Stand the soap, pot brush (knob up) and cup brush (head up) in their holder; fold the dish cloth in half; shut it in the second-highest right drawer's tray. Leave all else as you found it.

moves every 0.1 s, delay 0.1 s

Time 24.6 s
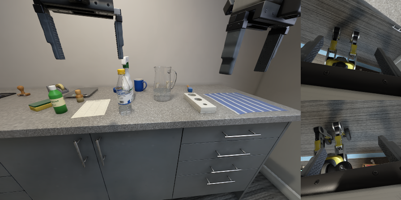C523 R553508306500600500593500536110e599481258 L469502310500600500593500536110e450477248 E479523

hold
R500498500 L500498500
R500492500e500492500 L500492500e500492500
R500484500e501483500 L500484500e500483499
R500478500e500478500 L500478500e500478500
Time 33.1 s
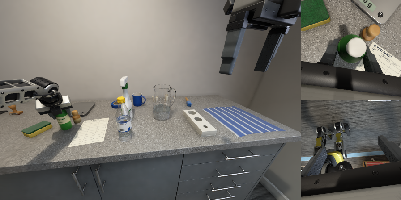C523 R553508306500600500593500536110e599481257 L387568360466583544579500561048e405515263 E479523

L530480464500495500500
L534487460500494500500
L536491459500494500500e497472477
L536491458499494499500e500474479
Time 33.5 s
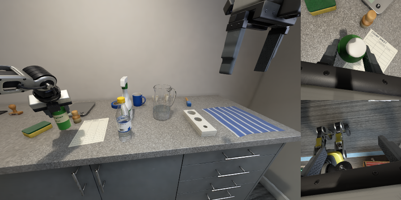C523 R553508306500600500593500536110e599481258 L400560345463582542575500566048e402503252 E479523

L536491458499495499500e502478481
L536491458500495500500e503480483
L536491458500494500500e506481485
L536490459499494500500e508481487
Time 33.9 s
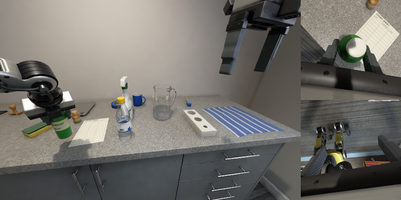C523 R553508306500600500593500536110e599482258 L416557327460583540570500572048e403494244 E479523

L534491461499495500500e510483489
L530492465500495500500e510485491
L524494472500496500500e509488493
L518496480500497500500e508491496
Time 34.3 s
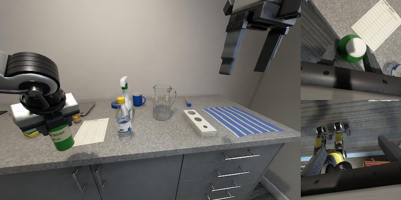C523 R553508306500600500593500536110e599482258 L429553311457582536564500577048e407487240 E479523

L510498490e504496498
Le501499499
hold
hold
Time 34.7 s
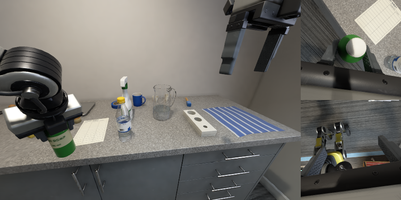C523 R553508306500600500593500536110e599481258 L433552308456583535563500578048e408486239 E479523

hold
R502500501501501501500
R507500505502504502500
R514500509503508504500
R521500514504512506500
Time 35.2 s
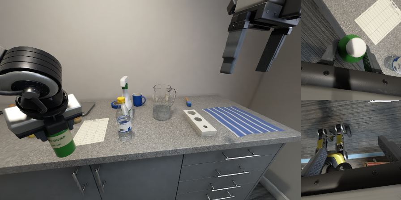C523 R556508308497600503595502530110e601483257 L433552308456583535563500578048e408486239 E479523

R528501519505516508500
R535504523506519510500
R540508526506522512500
R545513529505525513500e527535503
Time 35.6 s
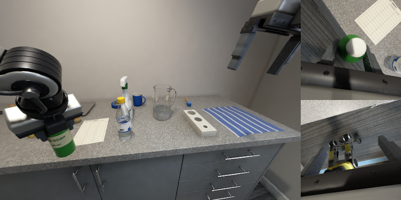C523 R570510317484598513599516504110e610493257 L433552308456583535563500578048e408486239 E479523

R547520533504527513500e527540507
R546529536502528514500e524543510
R542537538500528514500e520546514
R536544541498527514500e515548519
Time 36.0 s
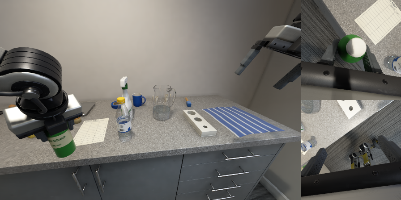C523 R589522333471592525587536465110e621512261 L433552308456583536563500578048e408486239 E479523

R528550544497526513500e510548524
R517553546495524511500e504547528
R504554547494522508500e497543534
R492553547494519506500
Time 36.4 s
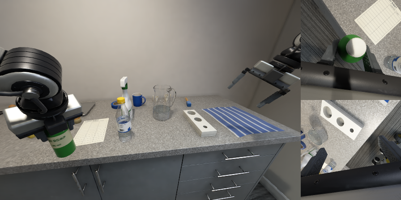C523 R597544352466589530561546435110e622532274 L433552308456583535563500578048e408486239 E479523

R483548547495517504500e486533538
R475541546496515501500e481529540
R468534544497512499500e478519537
R464525540499510497500e476511535 L500500499
